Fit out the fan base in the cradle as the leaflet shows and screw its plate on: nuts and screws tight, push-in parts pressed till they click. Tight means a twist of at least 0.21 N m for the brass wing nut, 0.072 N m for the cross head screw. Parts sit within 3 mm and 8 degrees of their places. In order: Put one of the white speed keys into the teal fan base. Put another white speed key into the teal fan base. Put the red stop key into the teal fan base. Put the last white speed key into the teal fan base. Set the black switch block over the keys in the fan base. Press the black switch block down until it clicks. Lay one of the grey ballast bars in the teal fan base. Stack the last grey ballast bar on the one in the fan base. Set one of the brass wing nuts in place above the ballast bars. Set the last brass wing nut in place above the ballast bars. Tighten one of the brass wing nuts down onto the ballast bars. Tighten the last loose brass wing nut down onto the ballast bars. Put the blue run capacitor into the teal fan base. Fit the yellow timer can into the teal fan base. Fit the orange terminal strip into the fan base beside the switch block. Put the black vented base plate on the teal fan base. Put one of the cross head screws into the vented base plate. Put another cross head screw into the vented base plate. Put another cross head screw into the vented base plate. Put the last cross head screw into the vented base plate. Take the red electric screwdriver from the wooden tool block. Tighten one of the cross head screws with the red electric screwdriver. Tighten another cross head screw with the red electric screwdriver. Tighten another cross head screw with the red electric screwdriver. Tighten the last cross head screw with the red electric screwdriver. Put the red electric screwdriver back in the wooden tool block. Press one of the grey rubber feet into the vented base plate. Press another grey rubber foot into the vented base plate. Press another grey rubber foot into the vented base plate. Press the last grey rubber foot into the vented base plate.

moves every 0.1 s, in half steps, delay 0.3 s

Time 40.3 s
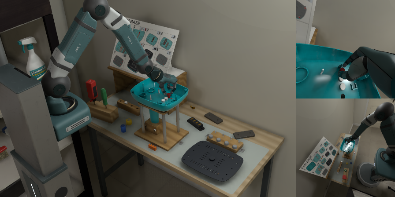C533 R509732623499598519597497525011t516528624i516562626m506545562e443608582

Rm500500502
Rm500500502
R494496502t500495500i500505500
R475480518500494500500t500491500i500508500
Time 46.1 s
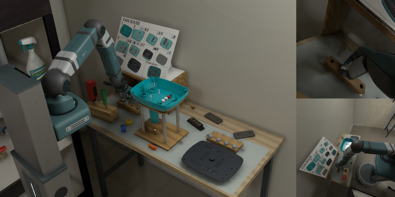C533 R447785687485599502558507581004t516535624i515563626m507544569e429649632

R500464500m500500497
R500466500
R500468500
R500470500m500501499
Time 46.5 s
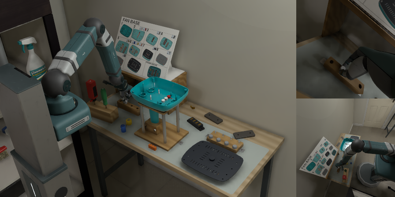C533 R447782687485599502558507581003t516535624i515561626m507544565e428646631

R500478500
R499482498
R496476484
R494460468500502500500
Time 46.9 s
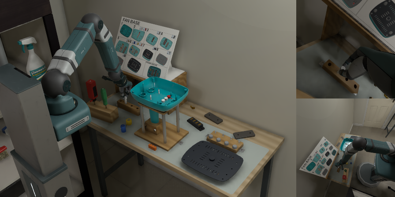C533 R447775687485599502558507581003t516534624i515561625m507544563e427641629

R496438450498504501500
R498422441498506501500
R505412436500506500500
R514408437500508500500
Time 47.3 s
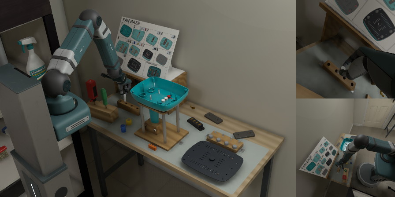C533 R446769684485599503558507581004t516534624i515561625m507545563e427634626

R523408439498510501500
R529408442498512501500
R532408440498514501500
R534408439500514500500
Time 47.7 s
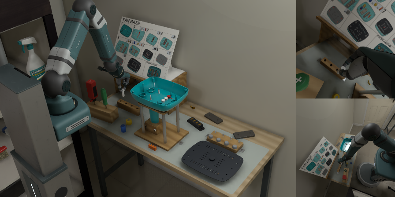C533 R447751671485599504562507578004t516534624i515561625m507545563e425617614

R535408441500514500500
R537410440500516500500
R542414438500518500500
R550420435498518501500
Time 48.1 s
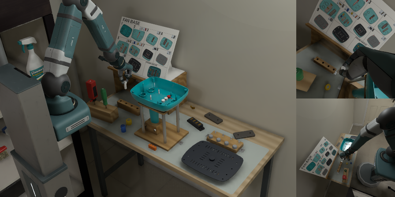C533 R453732659485599505570507572004t516534624i515561625m507545563e420602596

R560432429498522501500
R571446423498526501500
R578462420498528501500
R584478418498528501500
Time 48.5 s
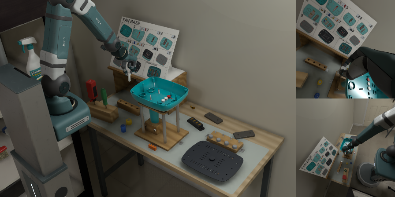C533 R463712644486599507579506561004t516534624i515561625m507545563e411592574

R588492418497528499500
R590502417499528498500
R588518416500528500500
R582536423498526501500
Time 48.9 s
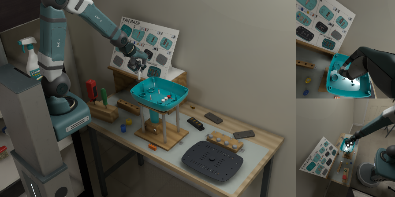C533 R476705631487599510589507546004t516534624i515561625m507545563e410591569

R559564442497518499500
R536586465499510498500
R518586480
R509570490
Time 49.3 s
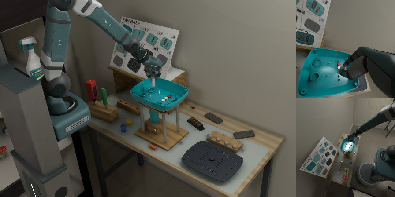C533 R493709615489599512596508527004t516534624i515561625m507545563e418592569

R502538495
hold
R499502498
hold
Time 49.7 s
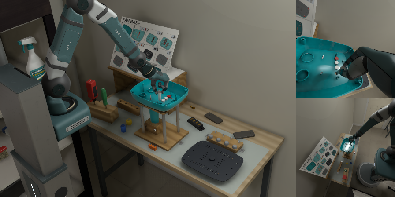C533 R498725611489599512597508523004t516534624i515561625m507545563e432598574

hold
hold
hold
R502502499499498498500
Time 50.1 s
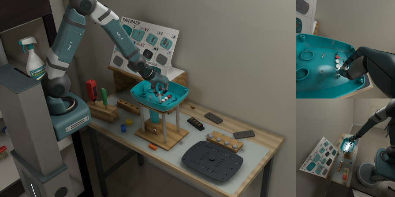C533 R498727611490599512597507523004t516534624i515561625m507545563e433599574

R503506501497494497500
R501510502
R500512500
R500510500
R500508500
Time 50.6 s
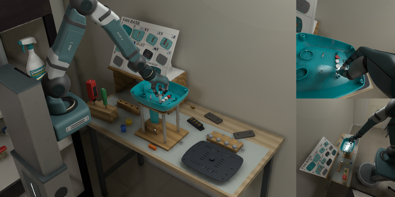C533 R498728610491599511597506525004t516534624i515561625m507545563e434600575

hold
hold
hold
R500514500
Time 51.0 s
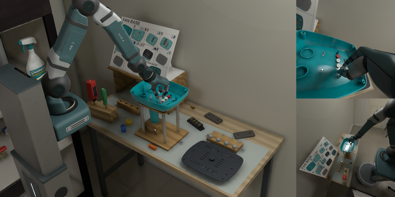C533 R498730611491599510596506526004t516534624i515561625m507545563e435601575

R500526500
R500526500
R500518500
R500508500
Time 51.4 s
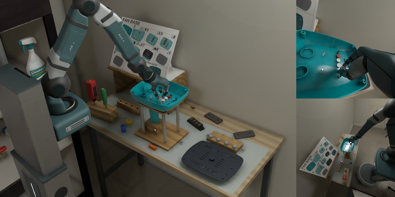C533 R498731611491599510596506526004t516534624i515561625m507545563e436601576

hold
hold
Rt500510497i502487496
R500498500t500503499i501496499
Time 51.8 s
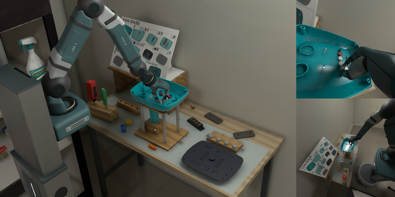C533 R498735611491599510596506526004t516534624i515561625m507545563e439603577

R500492500t500499500i500501500
R500482500t500497500i500503500
R500452500t500495500i500505500
R500426500t500494500i500505500m500498503
R498442501m500499507
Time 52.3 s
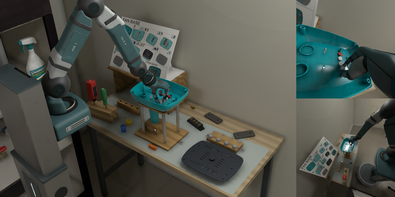C533 R498735611491599510596506526005t516533624i516562626m507545563e439603577

Ri500501500m499499509
R503500501
Rm499500505
Rm500500502
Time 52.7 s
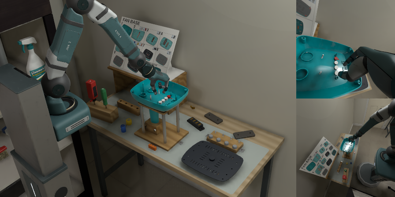C533 R498723611491599510597506526013t516527624i515567626m507543566e430598573

Rm500500502
R499490487500502500500t500488501i500511500
R500470466499506498500t500476501i500523500
R499462436499512498500t500466500i500533499
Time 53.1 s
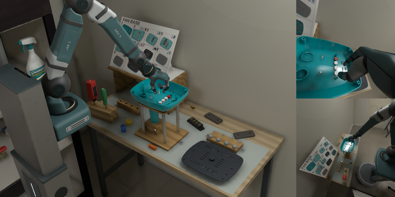C533 R498723611491599510596506526014t516527624i516568626m506543573e430598573

R499472410497516499500t500472498i500527498
R502486396497520497500
R505494391497522497500
R501498388495522498500
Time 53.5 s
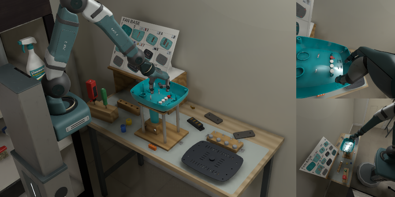C533 R498718604492599510598505521046t516505626i515590626m506543574e425595569

R500498386496522500500
R502498385495524498500
R502498383495524498500
R502498383496524500500
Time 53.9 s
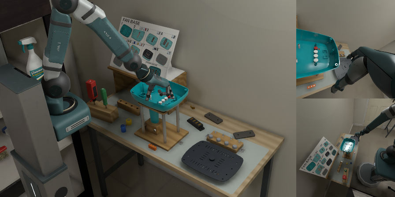C533 R498716582496599509600504506070t516489623i515605624m506543574e420592562

R500498384496524500500
R501498382495524498500
R501498382493524498500
R499498382494524500500
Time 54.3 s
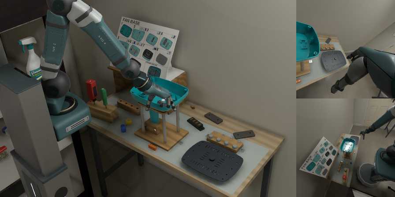C533 R498716560498600507599503488070t516489623i515605624m506543574e418592557

R499498382494524500500
R499498382494522500500
R497498383494522500500
R498498391496520500500
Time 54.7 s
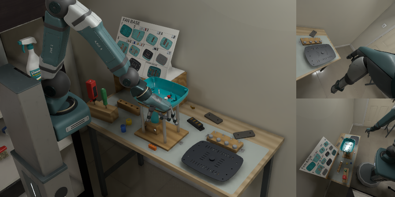C533 R499715537500600505596502471070t516489623i515605624m506543574e418592552

R499498404496516500500
R498498428496510500500
R496500463
R497500486498502501500
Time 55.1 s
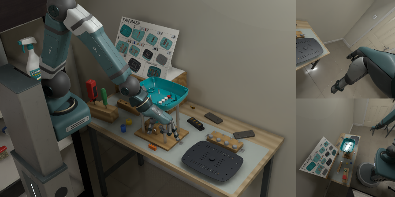C533 R499714514500600502590501457070t516489623i515605624m506543574e421593545

hold
hold
B500500501
B500500506
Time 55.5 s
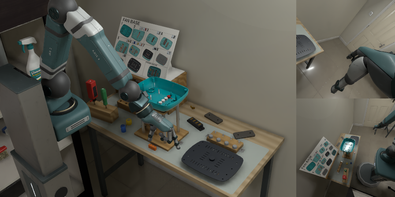C533 R499714505500600500588500452070t516489623i515605624m506543574e422594543

B500500512
B500500519
B500500525
R501500502 B500500532
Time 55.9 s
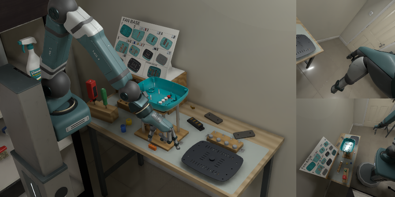C533 R499714506500600500588500453070t516489623i515605624m506543574e422594543

B500500537
B500500543
R500500500500500500500 B500500548
B500500554
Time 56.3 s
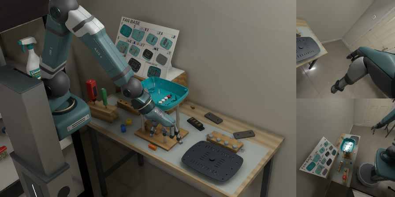C533 R502714514500600500591500459070t516489623i515605624m506543574e422594545

B500500559
R501500502 B500500563
B500500567
B500500571
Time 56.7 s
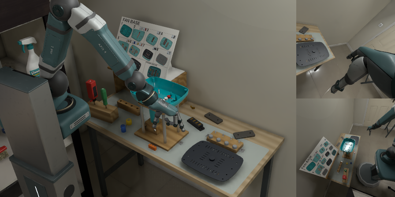C533 R505714531500600500596500472070t516489623i515605624m506543574e422594551

B500500575
B500500578
B500500581
B500500583
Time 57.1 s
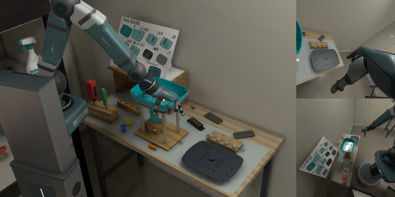C533 R506714555500600500600500492070t516489623i515605624m506543574e421594558

B500500585
B500500586
R498500501 B500500587
B500500588
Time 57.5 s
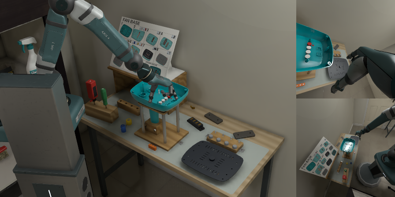C533 R500714583500600500599500515070t516489623i515605624m506543574e417594566

B500500588
B500500587
B500500585
B500500583
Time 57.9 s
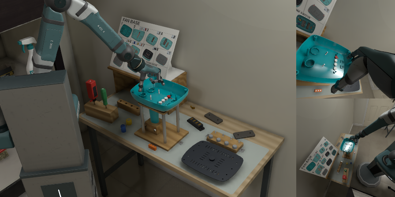C533 R487714611500600500592500540070t516489623i515605624m506543574e411594573

B500500582
B500500579
B500500576
B500500573
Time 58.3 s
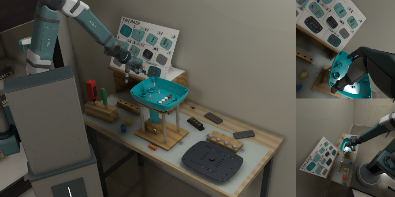C533 R467714635500600500579500562070t516489623i515605624m506543574e403594579

B500500569
B500500565
B500500560
B500500555
